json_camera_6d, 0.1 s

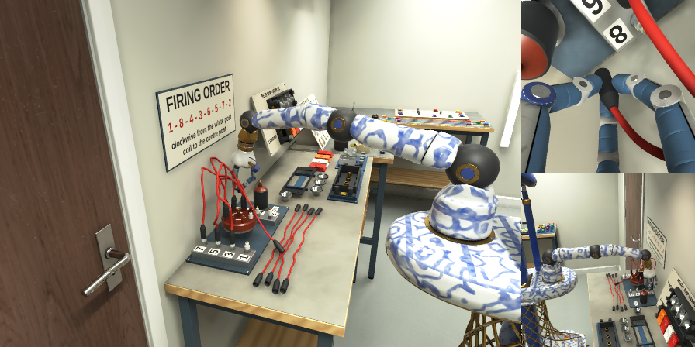R -81 43 1271, -19 88 44, -98 -17 -9, 10, tips 0 -15 145, 11 6 147, -10 6 147. Base. Camera 623, -3 -93 -37
{"arm": {"position": [-0.081, 0.043, 1.271], "rotation": [0.002, 0.450, -0.893, -0.982, -0.166, -0.086], "gripper": 0.010, "thumb": [0.000, -0.015, 0.145], "index": [0.011, 0.006, 0.147], "middle": [-0.010, 0.006, 0.147]}, "base": [0.000, 0.000, 0.000]}

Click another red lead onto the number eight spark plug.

{"arm": {"position": [-0.088, 0.050, 1.253], "rotation": [0.018, 0.455, -0.890, -0.980, -0.169, -0.106], "gripper": 0.034, "thumb": [0.000, 0.013, 0.127], "index": [-0.026, -0.015, 0.113], "middle": [0.028, -0.016, 0.111]}, "base": [0.000, 0.000, 0.000]}
